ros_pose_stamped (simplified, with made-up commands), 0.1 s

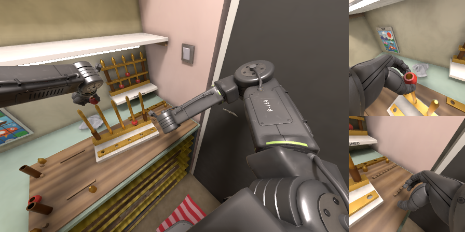R 523 -201 144, 38 20 -90, 48 -88 0, 34, tips 13 16 105, 20 62 105, 5 63 105, -8 34 55, -18 33 49. L 683 83 297, 45 -22 -87, -44 -90 0, 28, tips 13 -18 104, 20 -58 105, 6 -58 105, -8 -35 47, -18 -35 43. Base. Camera 129 -39 591, 66 -34 -67, -46 -89 0
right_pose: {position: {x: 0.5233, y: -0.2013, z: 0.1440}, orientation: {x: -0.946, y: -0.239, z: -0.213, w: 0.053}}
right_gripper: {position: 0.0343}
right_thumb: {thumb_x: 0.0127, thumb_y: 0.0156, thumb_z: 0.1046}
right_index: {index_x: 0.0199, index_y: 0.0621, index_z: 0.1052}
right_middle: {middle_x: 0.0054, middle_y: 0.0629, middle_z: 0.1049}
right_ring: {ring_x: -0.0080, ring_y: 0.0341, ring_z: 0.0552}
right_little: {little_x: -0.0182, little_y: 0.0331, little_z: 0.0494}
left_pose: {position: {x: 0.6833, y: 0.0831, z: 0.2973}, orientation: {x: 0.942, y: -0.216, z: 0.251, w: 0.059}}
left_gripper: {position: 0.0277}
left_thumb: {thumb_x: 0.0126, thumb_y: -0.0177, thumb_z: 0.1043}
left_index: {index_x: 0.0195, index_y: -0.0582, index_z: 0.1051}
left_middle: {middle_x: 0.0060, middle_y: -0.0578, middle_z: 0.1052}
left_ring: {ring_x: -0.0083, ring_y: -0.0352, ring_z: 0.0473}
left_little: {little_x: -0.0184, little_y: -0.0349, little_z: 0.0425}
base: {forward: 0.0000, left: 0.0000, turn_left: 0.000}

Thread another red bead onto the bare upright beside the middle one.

right_gripper: {position: 0.0345}
right_thumb: {thumb_x: 0.0128, thumb_y: 0.0155, thumb_z: 0.1038}
right_index: {index_x: 0.0198, index_y: 0.0621, index_z: 0.1052}
right_middle: {middle_x: 0.0054, middle_y: 0.0630, middle_z: 0.1049}
right_ring: {ring_x: -0.0080, ring_y: 0.0342, ring_z: 0.0548}
right_little: {little_x: -0.0179, little_y: 0.0331, little_z: 0.0488}
left_gripper: {position: 0.0128}
left_thumb: {thumb_x: 0.0146, thumb_y: -0.0317, thumb_z: 0.1013}
left_index: {index_x: 0.0187, index_y: -0.0521, index_z: 0.1032}
left_middle: {middle_x: 0.0055, middle_y: -0.0498, middle_z: 0.1024}
left_ring: {ring_x: -0.0083, ring_y: -0.0362, ring_z: 0.0463}
left_little: {little_x: -0.0181, little_y: -0.0350, little_z: 0.0424}
